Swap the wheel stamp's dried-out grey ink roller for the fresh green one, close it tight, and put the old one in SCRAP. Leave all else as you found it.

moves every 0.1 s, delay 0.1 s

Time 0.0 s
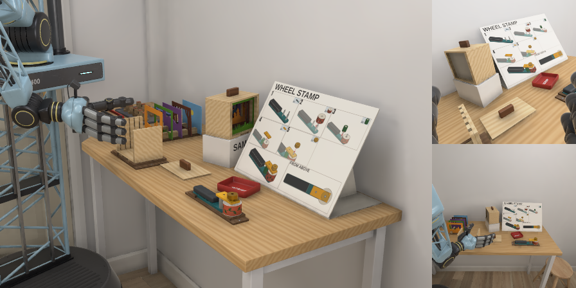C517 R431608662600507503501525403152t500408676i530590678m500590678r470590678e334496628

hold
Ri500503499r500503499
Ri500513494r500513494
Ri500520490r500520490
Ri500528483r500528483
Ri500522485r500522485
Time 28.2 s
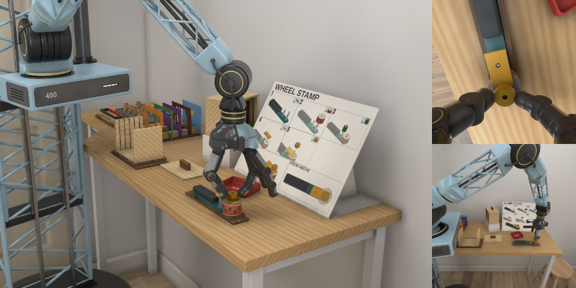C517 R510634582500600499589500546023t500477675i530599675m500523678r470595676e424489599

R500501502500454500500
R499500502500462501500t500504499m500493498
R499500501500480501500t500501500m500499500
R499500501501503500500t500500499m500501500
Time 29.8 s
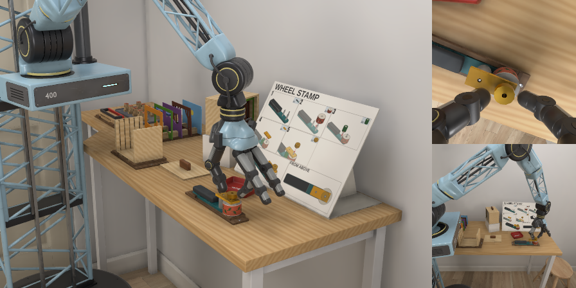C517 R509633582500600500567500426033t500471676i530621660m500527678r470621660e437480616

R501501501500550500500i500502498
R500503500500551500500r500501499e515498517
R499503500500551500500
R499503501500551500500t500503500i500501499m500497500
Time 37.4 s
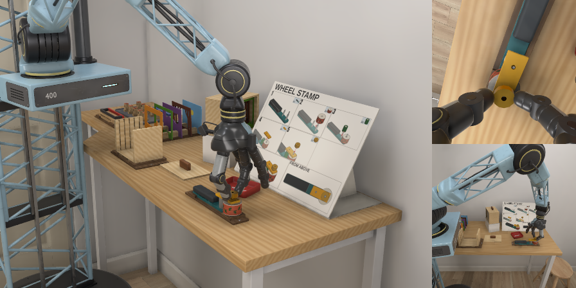C517 R510634582500600499552501585023t500476676i530595676m500522678r470595676e420493594

R499499502500507500500t500500499
R499498501500530500500t500500499m500501500
R500497501500544500500t500499500m500501500
R499497500500548500500t500499500i500502499m500502500r500502499e511486516
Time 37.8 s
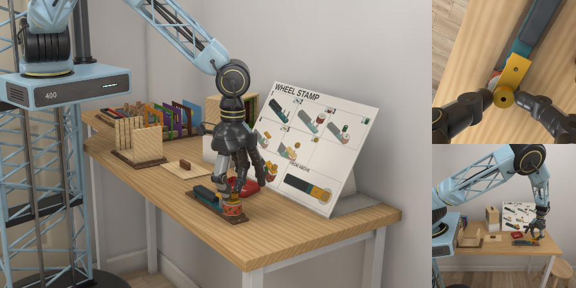C517 R510633583500600500569500573026t500474675i530595676m500523678r470595676e423490598

R499496500500548500500t500496500m500504500
R499497499500547500500i500505498r500505497
R500499500500547500500i500514493r500516491
R500500500500547500500i500517491r500519489
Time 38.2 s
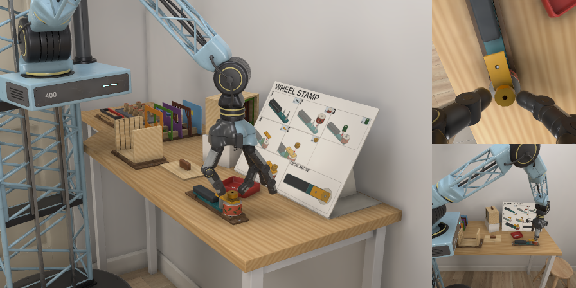C517 R510632582500600500600500508032t500471676i530598674m500527678r470598675e428484605

R500500500500548500500i500516490r500519487e514492517
R500499500500549500500i500515489r500514490
R500500500500549500500i500511491r500509493
R500500500500549500500i500508494r500505496
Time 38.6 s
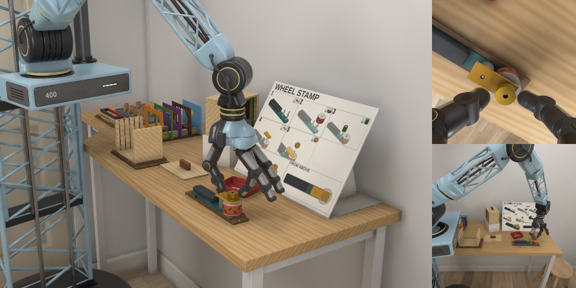C517 R510632582500600500579500438034t500470675i530619662m500527678r470621660e435481613

R500500501500549500500r500502498
R500501501500550500500e515496519
R500503500499550500500
R500503499499551500500
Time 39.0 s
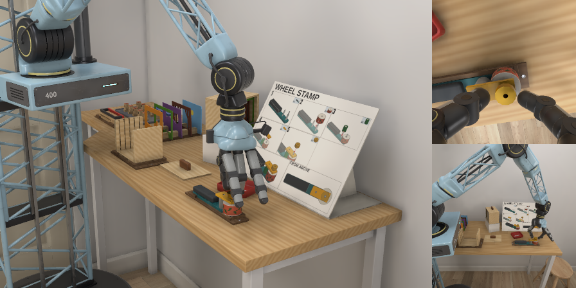C517 R510633582500600500514500401034t500470675i530624657m500527678r470624657e442479622

R500502500500551500500t500502501m500497500
R500502500500551500500t500504501i500500499m500495500e515501518
R500502500500546500500t500504500m500495500
R500501500500527500500t500506500i500501499m500495500
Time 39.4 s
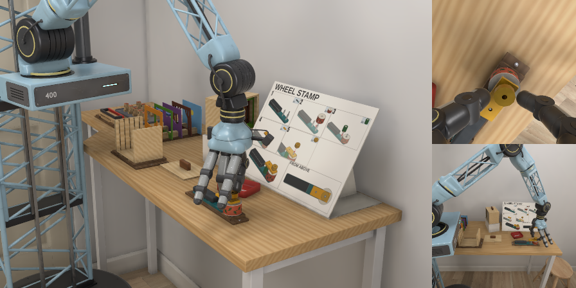C517 R510634582500600500440500420028t500472676i530623658m500524678r470624657e449479630

Rt500503499i500501500m500497499
Rt500504498i500498503m500492497r500496504
Rt500506497i500493506m500488495r500493506
R500499501500495501500t500507498i500492507r500493506
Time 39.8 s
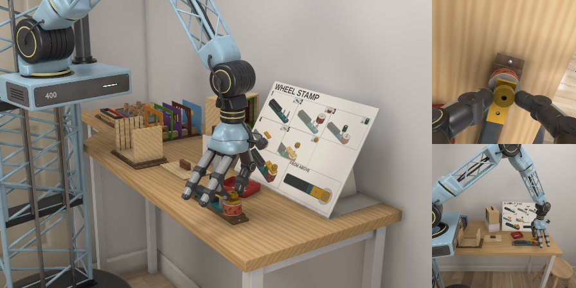C517 R510634582501600500429500429024t500475675i530624658m500522678r470623659e449479631

R500499500499475501500i500490508r500492506
R499500500500456500500i500493505m500489497r500492506
R499500500500448500500i500493505r500492506
R499499500500448500500r500492505
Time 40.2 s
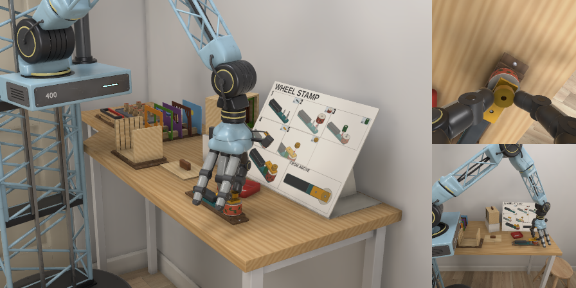C517 R510634582500600499467499406022t500476675i530611668m500522678r470613666e445479625

R500499501501448500500i500495503r500492505e482503477
R500500501501449501500
R499500500501450501500r500493504
R500499501501450500500i500496502e482505477
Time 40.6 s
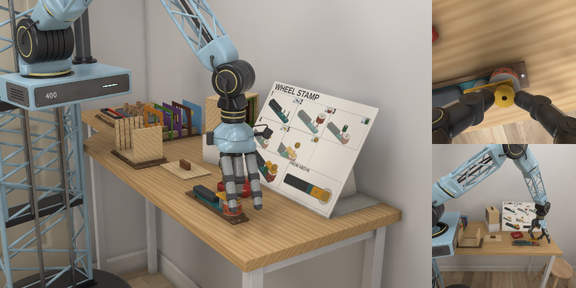C517 R510634582499600499544500410022t500476675i530606671m500522678r470605672e439481617

R500499501501451500500
R499500501501451500500i500496502r500497501
R499500501501451500500i500496502m500488496r500497501
R499500501500452500500e483509480
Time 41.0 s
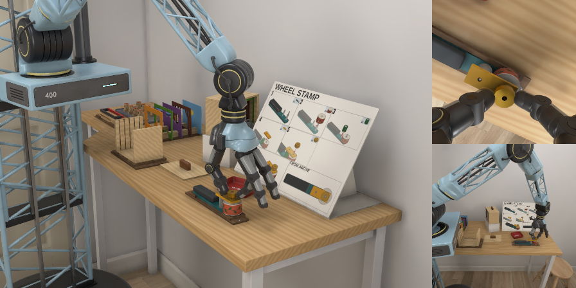C517 R510634582500600499594500465022t500477675i530602673m500522678r470599675e432484608

R499500501500453500500i500496502r500496501
R499500501501453501500
R499500501501453501500
R499500501501454500500
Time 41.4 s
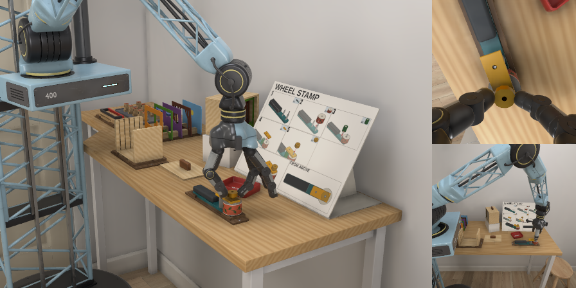C517 R510634582499600499593501537022t500476675i530598675m500522678r470594676e425488600

R498500502501454500500
R499500502500455500500t500505498i500499500m500489496e486513483
R499501501500469500500t500503499m500495498
R499500501t500501500i500501500m500501500
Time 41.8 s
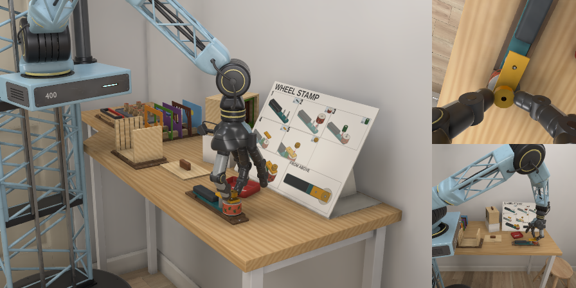C517 R510634582500600499550501587022t500475676i530597676m500521678r470594676e420493593

R500499501500512500500t500501500i500501500
R499498501500534500500t500500499m500501500
R500496501500545500500t500499500m500501500
R500496500500548500500t500498500i500502499m500502500r500502499
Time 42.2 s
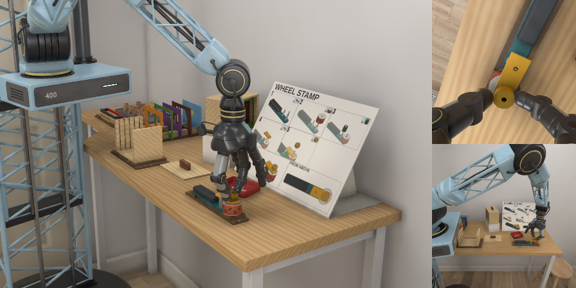C517 R510633582500600499572500570026t500475676i530598675m500524678r470594676e423489598

R500496499500548500500t500496500m500505500e512488516
R499498499500547500500i500510494m500504500r500511495e511490515
R499499500500547500500i500515491m500502500r500519490
R500500501500547500500i500516490r500517490
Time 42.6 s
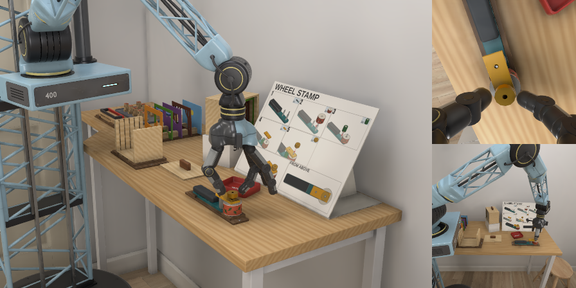C517 R509632582500600499600500504033t500471676i530603672m500528678r470601673e428484605

R500500501499548500500i500514490r500516489
R500499500499549500500i500510492r500512491
R500499500500549500500r500509493
R501500500500549500500i500505496r500505496e513495516
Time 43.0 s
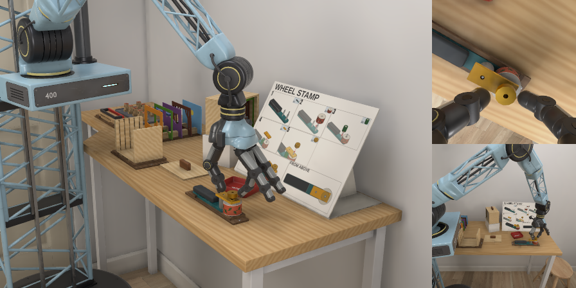C517 R509632582500600499576500435033t500471676i530619662m500528678r470621660e436481614

R500501501499549500500i500505496
R500502501499550500500r500501499
R500502501499551500500i500502498
R500503500500551500500i500502498
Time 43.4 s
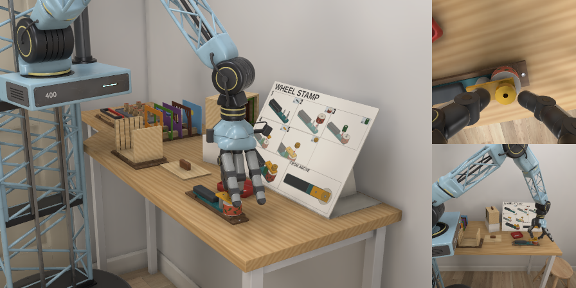C517 R510633583499600499510499400033t500471676i530623659m500528678r470624658e443479623

R500503500500551499500t500503500m500496500r500501499
R500502500499550500500t500504500m500495500
R500501500499542500500t500504500m500495500e513500517
R500500500499523500500t500504500m500495500
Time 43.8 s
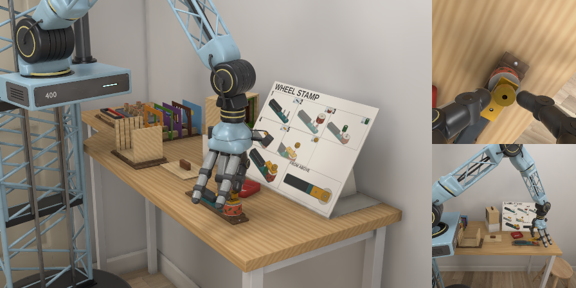C517 R510634582500600500438500422028t500473676i530622659m500524678r470625657e449479631

Rt500501500m500498499
R500500500t500502499i500501499m500494498r500497502
Rt500505498i500497503m500490496r500493506
Rt500507498i500493506m500489496r500493506
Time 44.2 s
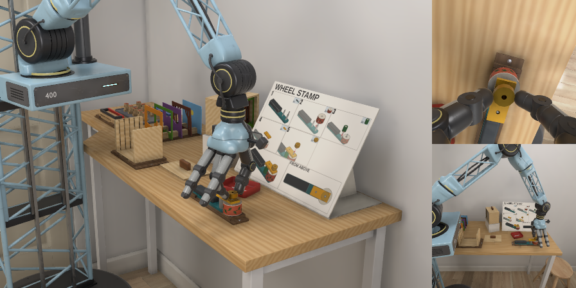C517 R510634582500600499429499430024t500475676i530622660m500522678r470623658e450479631

R500500500500498500500t500507498i500491507m500489497r500492506
R500500500501482500500i500491507r500492506
R499499500501462500500i500493505r500492506
R499500499501451499500i500495503r500492505
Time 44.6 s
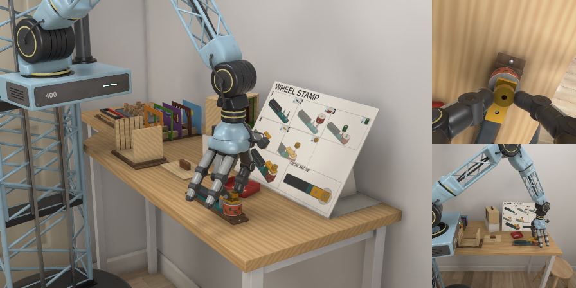C517 R510634582500600500444499417023t500476675i530612667m500522678r470613666e447479628

R500500500501449499500m500489496r500492505e481502476
R500499500500449500500i500496502r500492505
R500500500500448500500i500494503r500492505
R500500500500449500500i500493504r500492504
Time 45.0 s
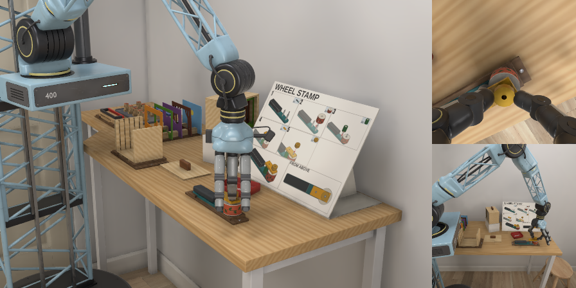C517 R510634582500600499518499402023t500476675i530607671m500522678r470604672e440480619

R499500500501450500500i500493504e482506477
R499500501501451500500i500494503
R500499500501451500500r500497501
R500499501500451500500
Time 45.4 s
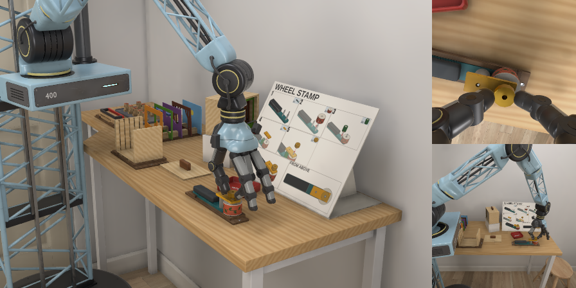C517 R510634582500600500581500442023t500476675i530598675m500522678r470597675e433483610

R500500501500452500500i500497501e484509479
R499500501500453500500
R499500500501453500500
R500500501501453500500
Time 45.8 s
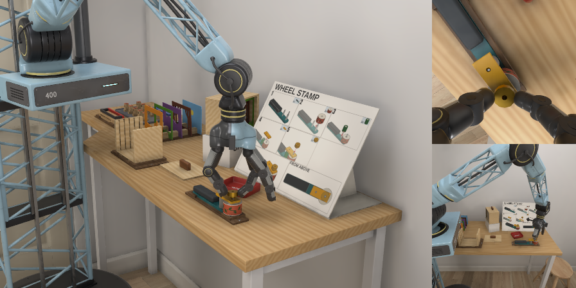C517 R510634582500600499599500512023t500476675i530595676m500522678r470595676e426487601

R500500501500453500500
R499500501500454500500e486513483
R499500501500455500500
R499499501500462500500
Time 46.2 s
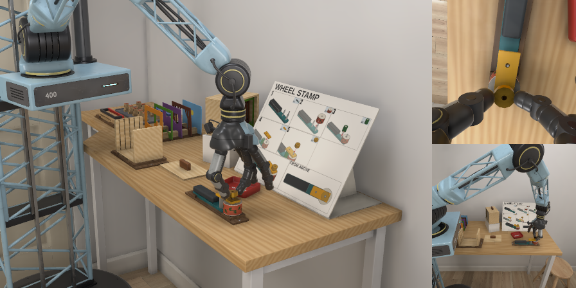C517 R510633582500600500567500574023t500476675i530595676m500522678r470595676e420492594

R500498502500480500500
R500497502
R499496501
R499496500
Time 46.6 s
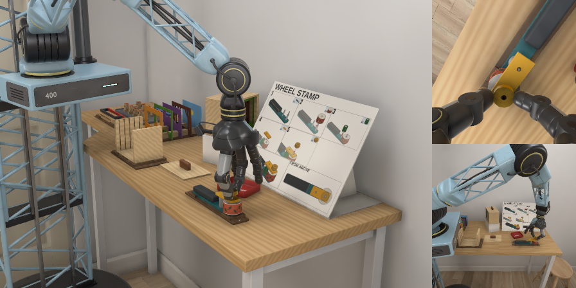C517 R510633582500600500545500589023t500476675i530595676m500522678r470595676e419493593

hold
hold
hold
R499489499
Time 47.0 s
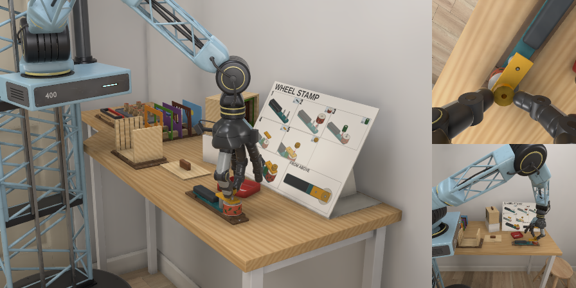C517 R510632582500600500546500589022t500476675i530595676m500521677r470595676e419492593

R500481498500502500500
R505490489500516500500e502499502
R510508479500532501500e514511500
R512519471501542501500
